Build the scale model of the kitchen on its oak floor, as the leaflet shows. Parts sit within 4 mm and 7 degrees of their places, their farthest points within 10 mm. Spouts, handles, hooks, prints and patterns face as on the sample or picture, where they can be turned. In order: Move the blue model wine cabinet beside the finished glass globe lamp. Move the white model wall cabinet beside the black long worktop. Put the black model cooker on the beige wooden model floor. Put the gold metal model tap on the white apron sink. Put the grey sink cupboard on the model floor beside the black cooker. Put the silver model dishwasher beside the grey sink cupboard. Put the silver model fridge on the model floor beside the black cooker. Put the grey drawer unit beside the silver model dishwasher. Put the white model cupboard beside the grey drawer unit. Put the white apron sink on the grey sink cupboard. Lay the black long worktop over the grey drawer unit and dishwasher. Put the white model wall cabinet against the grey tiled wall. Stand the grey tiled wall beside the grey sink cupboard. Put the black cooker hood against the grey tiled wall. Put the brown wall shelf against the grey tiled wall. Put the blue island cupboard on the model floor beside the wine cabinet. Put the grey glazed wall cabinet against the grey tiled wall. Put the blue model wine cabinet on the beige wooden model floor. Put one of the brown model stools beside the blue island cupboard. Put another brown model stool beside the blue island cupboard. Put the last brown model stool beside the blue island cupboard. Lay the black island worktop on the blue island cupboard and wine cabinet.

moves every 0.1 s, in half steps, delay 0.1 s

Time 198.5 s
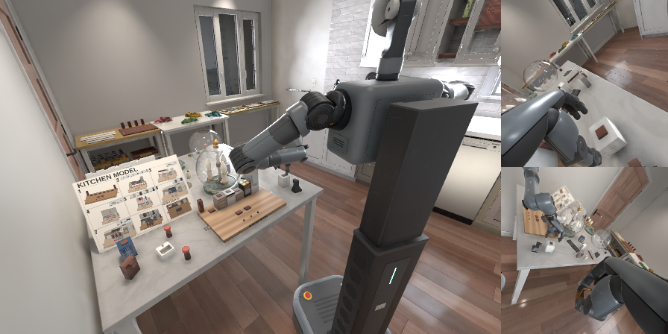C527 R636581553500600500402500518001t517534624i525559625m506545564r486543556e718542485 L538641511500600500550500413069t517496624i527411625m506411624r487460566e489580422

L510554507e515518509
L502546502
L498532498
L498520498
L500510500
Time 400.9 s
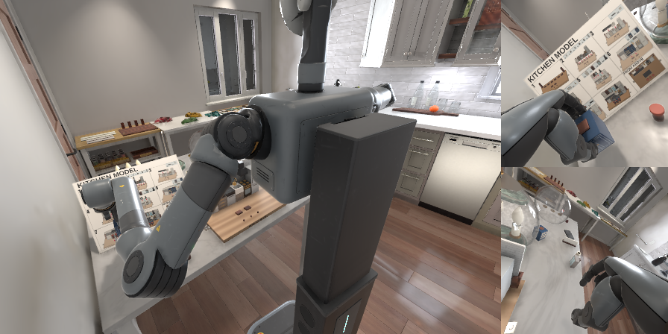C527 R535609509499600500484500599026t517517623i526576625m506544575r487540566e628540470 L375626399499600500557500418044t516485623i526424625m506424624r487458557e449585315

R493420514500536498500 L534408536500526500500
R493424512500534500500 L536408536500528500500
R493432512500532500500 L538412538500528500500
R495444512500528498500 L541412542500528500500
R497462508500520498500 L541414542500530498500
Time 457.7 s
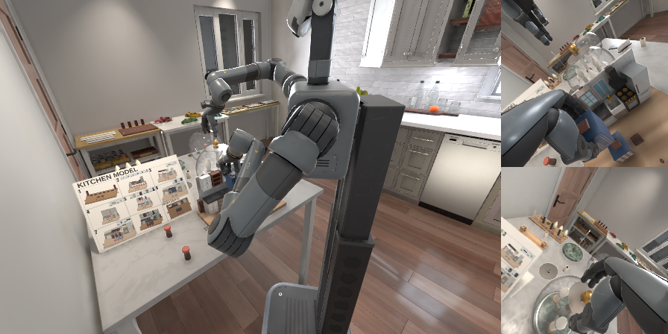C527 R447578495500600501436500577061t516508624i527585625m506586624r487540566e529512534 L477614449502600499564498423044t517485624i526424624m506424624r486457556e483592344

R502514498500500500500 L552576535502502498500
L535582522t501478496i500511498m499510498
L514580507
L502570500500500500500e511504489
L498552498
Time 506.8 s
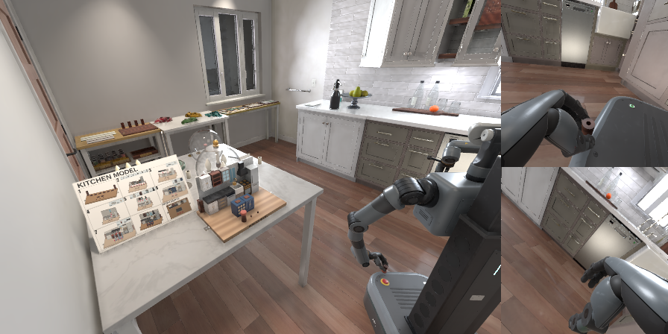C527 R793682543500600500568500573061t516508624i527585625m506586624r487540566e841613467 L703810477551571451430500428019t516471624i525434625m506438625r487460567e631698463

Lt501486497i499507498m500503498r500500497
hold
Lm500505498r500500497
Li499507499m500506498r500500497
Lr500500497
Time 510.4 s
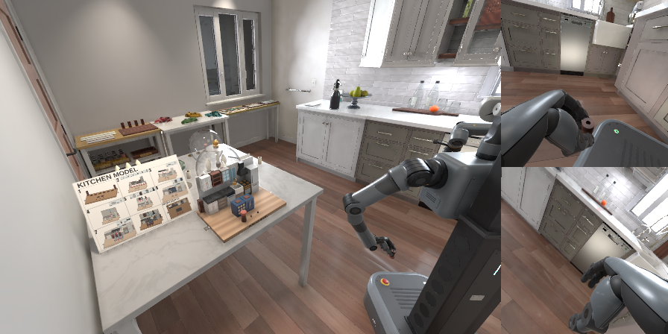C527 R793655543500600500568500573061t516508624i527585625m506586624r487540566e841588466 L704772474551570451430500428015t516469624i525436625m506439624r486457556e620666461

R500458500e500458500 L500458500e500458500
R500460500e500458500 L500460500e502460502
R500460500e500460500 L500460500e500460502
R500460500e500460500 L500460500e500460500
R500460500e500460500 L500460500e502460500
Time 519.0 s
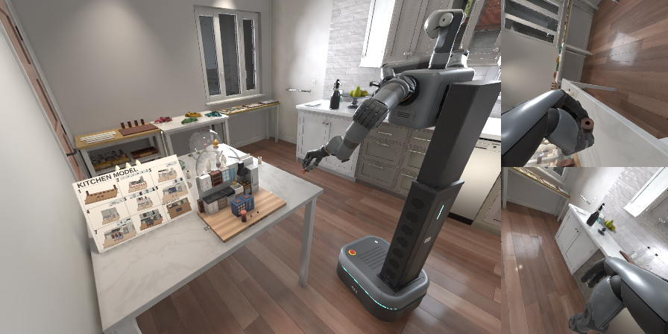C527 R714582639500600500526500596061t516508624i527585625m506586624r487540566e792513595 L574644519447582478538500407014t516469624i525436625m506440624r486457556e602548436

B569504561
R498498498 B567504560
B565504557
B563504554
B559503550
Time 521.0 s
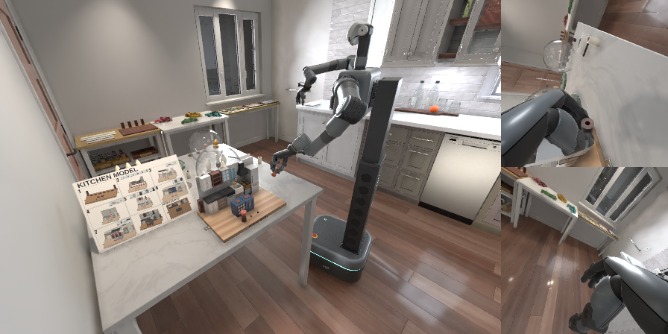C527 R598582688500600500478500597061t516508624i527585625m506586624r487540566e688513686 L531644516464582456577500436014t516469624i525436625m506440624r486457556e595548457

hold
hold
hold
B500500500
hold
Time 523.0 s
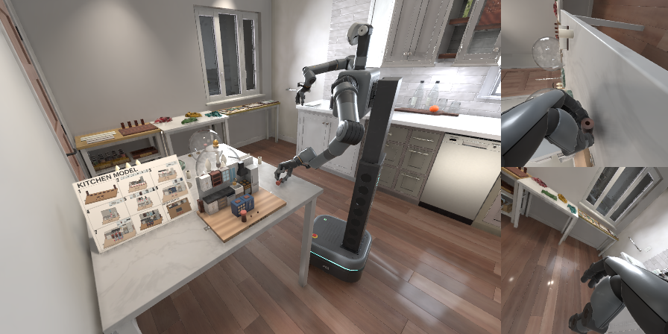C527 R597582688500600500477500597061t516508624i527585625m506586624r487540566e687513686 L537661518454564438580500440014t516469624i525436625m506440624r486457556e601574464

L500506500
L502504500
hold
L500500500
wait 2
L500502500
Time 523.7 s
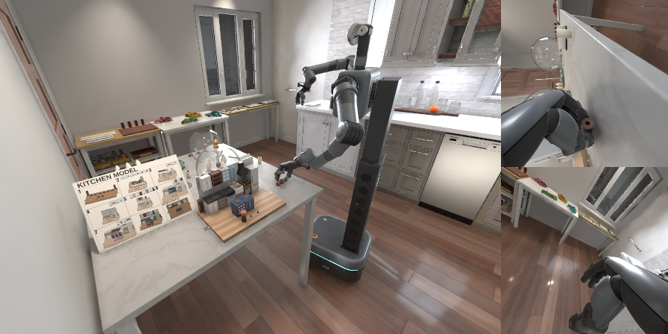C527 R597582688500600500477500597061t516508624i527585625m506586624r487540566e687513686 L537662518454564439580500440014t516469624i525436625m506440624r486457556e602575465

L500506500
Le494500502
hold
hold
hold
Lt502489497i500507497m500504498
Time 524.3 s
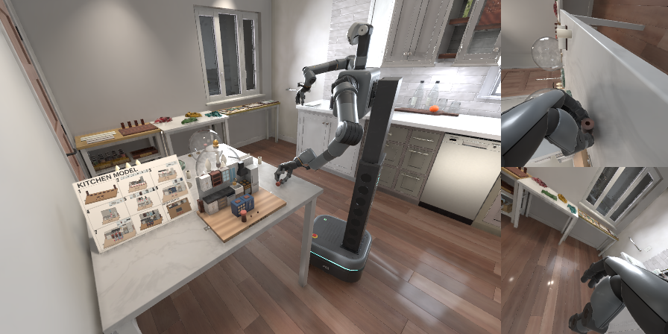C527 R597582688500600500477500597061t516508624i527585625m506586624r487540566e687513686 L537662518454564439580500440014t516469624i525437625m506440624r486457556e601575465

Lt501496499i500502499m500501499
Lt500501500i500499500m500499500
Lt500501500m500498500
Lt500501500i500498501
Lt500501499i500497500m500497500
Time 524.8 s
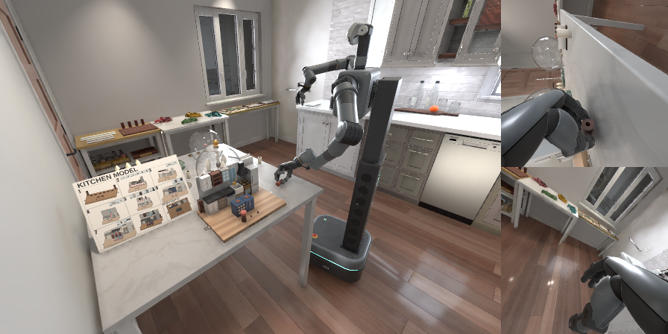C527 R597582688500600500477500597061t516508624i527585625m506586624r487540566e687513686 L537662518454564439580500440018t516472624i525436624m506438624r486457556e601575465

Lt500504499i501493500m500494500r500501502
Lt501504499i501492500r500501505
Lt501502500i501492501r500501505
Li501492501r500501506
Li501492502r500501505
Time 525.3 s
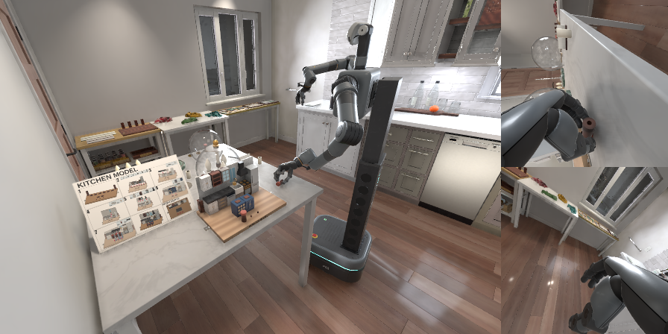C527 R597582688500600500477500597061t516508624i527585625m506586624r487540566e687513686 L537662518454564438580500441026t516476623i525434623m506432624r487459561e601575465

Li501492502r500501504
Li501492502
Lt500499500r500500501
Li501492501r500500501
Lt500501500i501489501m500498500
L498500502502500496500t500502500
L498496502508500494500i501489501
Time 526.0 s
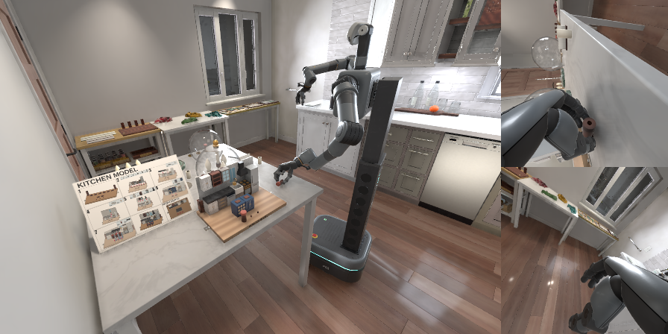C527 R597582688500600500477500597061t516508624i527585625m506586624r487540566e687513686 L538662518454564439580500440028t517475623i526430624m506431624r487460567e601575465

L498496498513500489500
L498496496517500487500i500498500
L498496496523500483500i500502500
L496496496527500478500i499506500
L496496496529500478500i499508499e485448481
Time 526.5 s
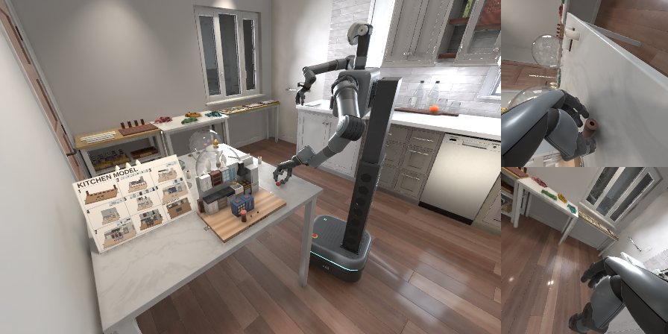C527 R597582688500600500477500597061t516508624i527585625m506586624r487540566e687513686 L537662518462577448580500440034t517477623i526422625m506430624r487460567e600568462

L496498496531500478500
L496498496531500478500i500503500
L496498496529500480500
L496498494529500480500
L498498494529500478500
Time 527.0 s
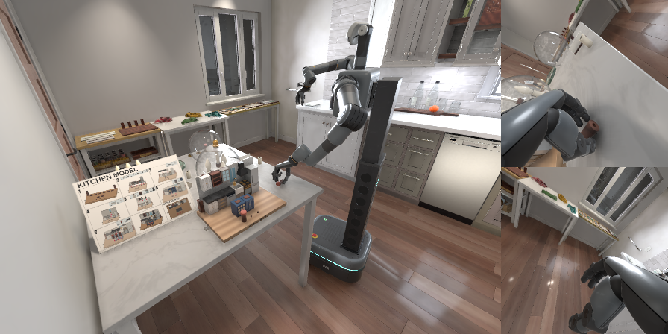C527 R597582688500600500477500597061t516508624i527585625m506586624r487540566e687513686 L537662517482595475580500441030t517477623i526430625m506430624r487460567e598556458

L496498494529502478500
L496498494529502478500
L496500494529500478500
L496500494529500478500
L496500494529500478500
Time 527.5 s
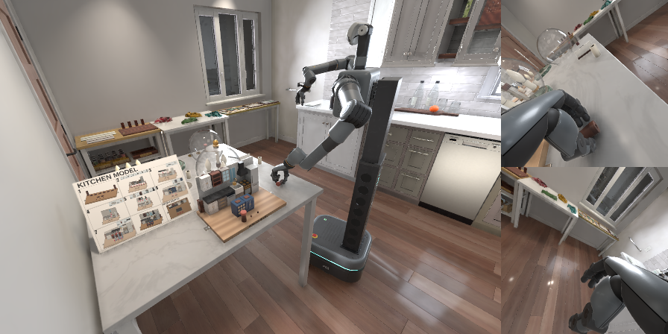C527 R597582688500600500477500597061t516508624i527585625m506586624r487540566e687513686 L536662517502600502580500440030t517477623i526430625m506430624r487460567e600552456

L496498494531500478500
L496500494531500478500
L496500492529500478500e490518507
L496500494529500478500
L496502494529500478500
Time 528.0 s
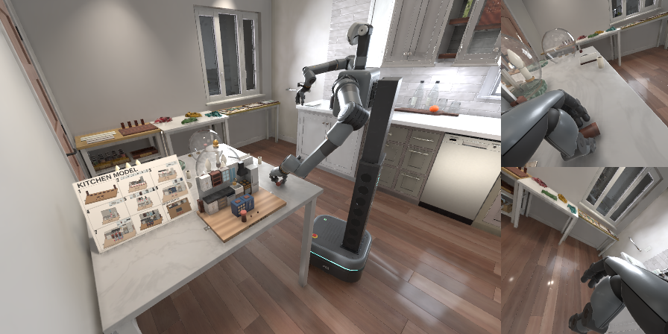C527 R597582688500600500477500597061t516508624i527585625m506586624r487540566e687513686 L536661516522593530580500440030t517477623i526430625m506430624r487460567e598555457

L496502494529500478500
L496502494527500478500
L498502496523500483500
L498500496517500489500
L498500498510500493500
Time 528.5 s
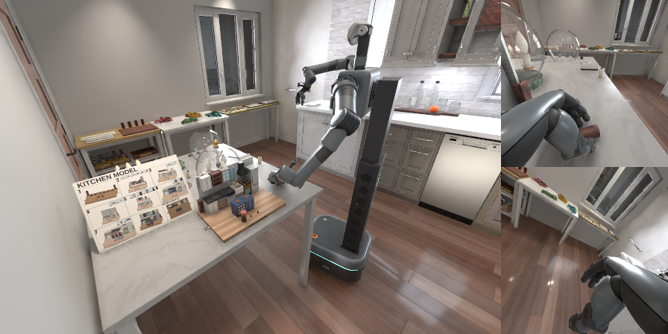C527 R597582688500600500477500597061t516508624i527585625m506586624r487540566e687513686 L535661516538577551580500440030t517477623i526430625m506430624r487460567e593562461

hold
hold
L502500500500500500500
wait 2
L500502500t500498500i500503500m500502500
L500504500t500496500i499505500m500504500
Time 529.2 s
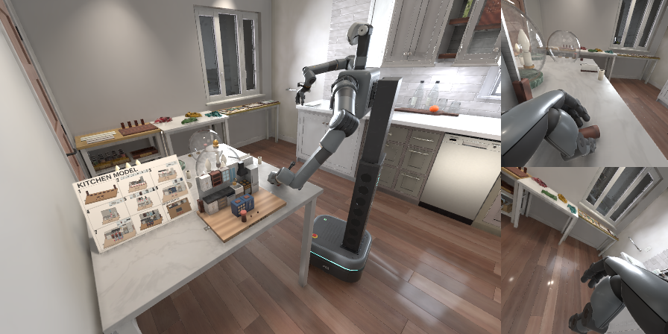C527 R597582688500600500477500597061t516508624i527585625m506586624r487540566e687513686 L535661515540575554580500440030t517477623i526430625m506430624r487460567e592563462

Lt500496500i499505500
Lt500496500i499506500m500504500
Lt500496500i499506500m500504500
Li499506499m500504500
Lt500496500i499506499m500504500
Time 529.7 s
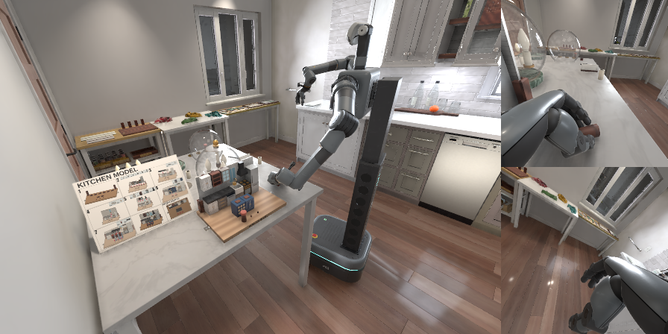C527 R597582688500600500477500597061t516508624i527585625m506586624r487540566e687513686 L535662515540575554580500440017t517471623i525438625m506436624r487460567e592564462

Lt501500500i500501500m500499500
Lt501494498i500502499m500501499r500500499
Lt501489496i500504498m500504498r500500497
Lt501485496i499507498m500506498
Lt501487497r500500497
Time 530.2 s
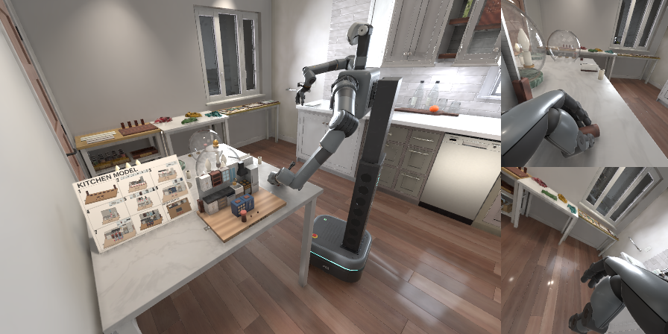C527 R597582688500600500477500597061t516508624i527585625m506586624r487540566e687513686 L535662515540575554580500440014t517469623i525440624m506437624r487460565e592564462

Lt501488497m500506498r500500497
L500496500r500500497
L500488500i499507497r500500497
L500480498496502502500r500500497
L500476498494504506500
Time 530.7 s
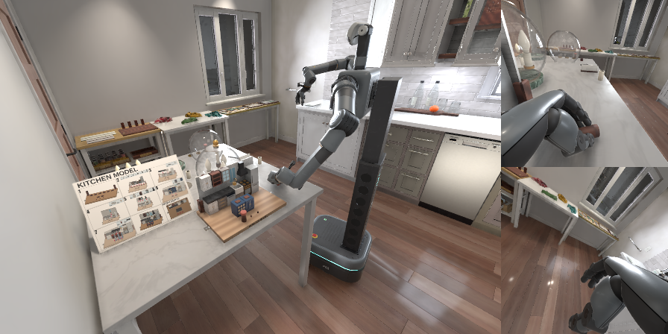C527 R597582688500600500477500597061t516508624i527585625m506586624r487540566e687513686 L535660515540575553580500440013t517469623i525440624m506438624r487460560e592563461

L500474498491506509500r500499498
L500472498489508511500
L500472496487510511500
L500478496487508511500r500499499
L500484498491506509500
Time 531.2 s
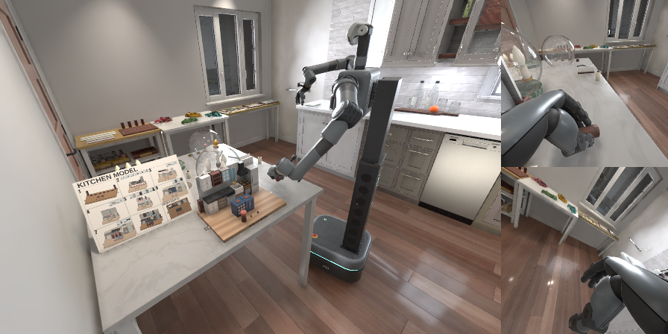C527 R597582688500600500477500597061t516508624i527585625m506586624r487540566e687513686 L535654514536582544576501435013t517469623i525441624m506438624r487459558e592553458

L500490498494506504500
L500494498496504502500
Lt501487496m500507497r500499499
hold
hold
L502498500498502504500
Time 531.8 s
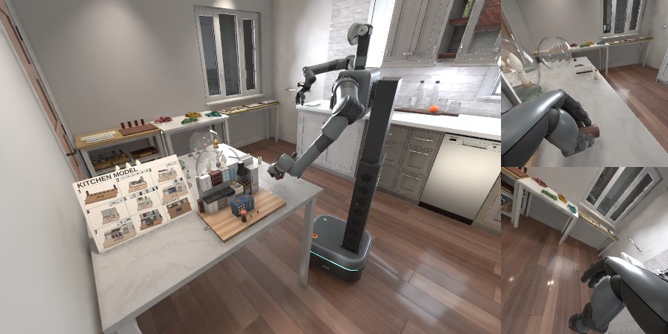C527 R597582688500600500477500597061t516508624i527585625m506586624r487540566e687513686 L535651513534586537573500432013t517469623i525441624m506438624r486457556e592549457

L502498498495504510500
L502498496493506516500
L504498496493510520500
L504496496491512523500
L504496496490512525500
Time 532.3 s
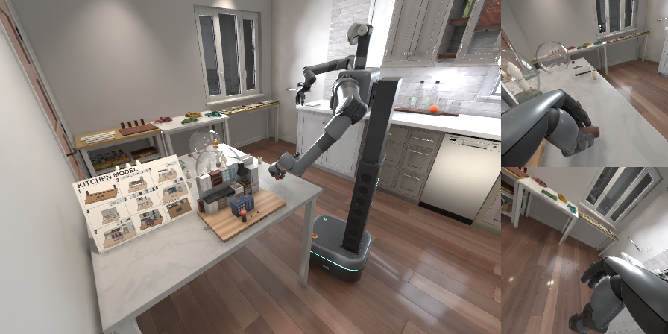C527 R597582688500600500477500597061t516508624i527585625m506586624r487540566e687513686 L535651512526591532570505428013t517469623i525441624m506438624r486457556e596548456

L504496496492514525500
L504498494492514525500
L504498494492514525500
L504498494492516525500
L504498494492516525500
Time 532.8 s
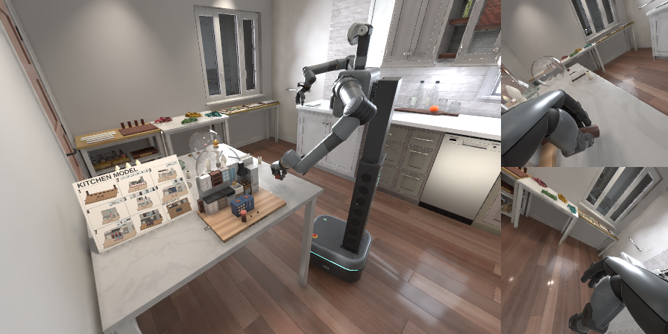C527 R597582688500600500477500597061t516508624i527585625m506586624r487540566e687513686 L535650511509597522559513420013t517469623i525441624m506438624r486457556e603549455

L501498492492516525500
L501498492491518523500
L504500494493518522500
L504500494493516522500
L501500492493516522500
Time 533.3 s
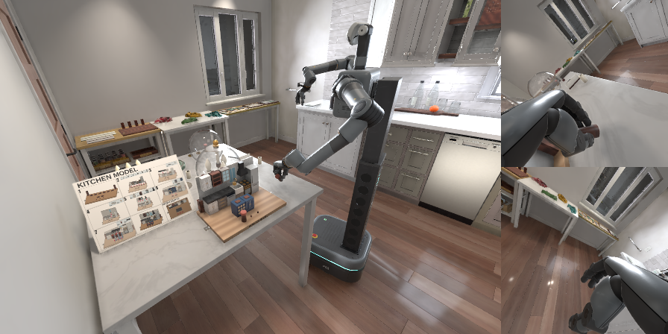C527 R597582688500600500477500597061t516508624i527585625m506586624r487540566e687513686 L535650509487598514540518410013t517469623i525441624m506438624r486457556e611552455

L501500490493518522500
L501500490493518522500
L501500490493518520500
L499500490493518520500
L499500490493518520500
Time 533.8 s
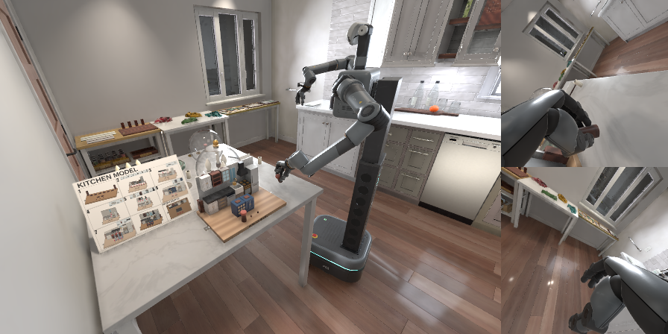C527 R597582688500600500477500597061t516508624i527585625m506586624r487540566e687513686 L535650506468594511520518404013t517469623i525441624m506438624r486457556e618556456

L499502488493518520500
L499502488493520520500
L499500490495520522500
L499502488495518520500
L499502488495518520500
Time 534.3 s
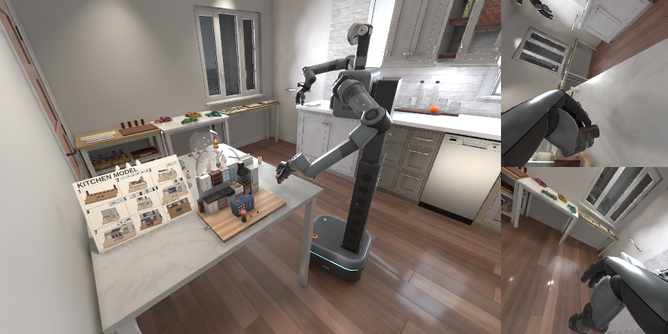C527 R597582688500600500477500597061t516508624i527585625m506586624r487540566e687513686 L534650503452587513499514401013t517469623i525441624m506438624r486457556e623561458

L497500488495520520500
L497502488495518520500
L499502488495518520500
L499502488495518520500
L497502488495518518500
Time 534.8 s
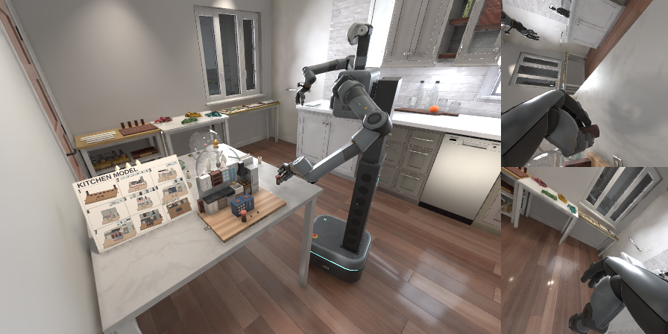C527 R597582688500600500477500597061t516508624i527585625m506586624r487540566e687513686 L533650500440578518481508402013t517469623i525441624m506438624r486457556e626565460

L495502488497516516500
L497502490499512514500
L500502494499508510500
L500500498498504506500
hold
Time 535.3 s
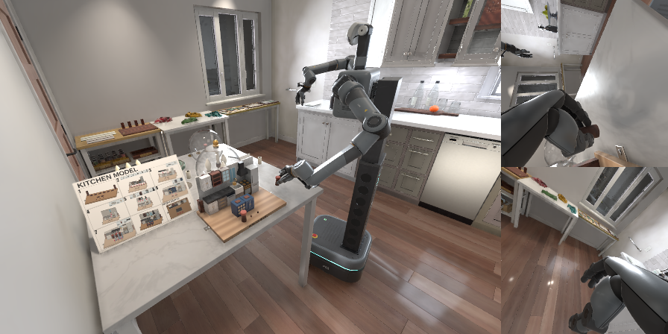C527 R597582688500600500477500597061t516508624i527585625m506586624r487540566e687513686 L532650498431568526465501406013t517469623i525441624m506438624r486457556e627568461

hold
L496498496500504498500
L494494494500508498500
L492492493500512496500
L489490491500516494500
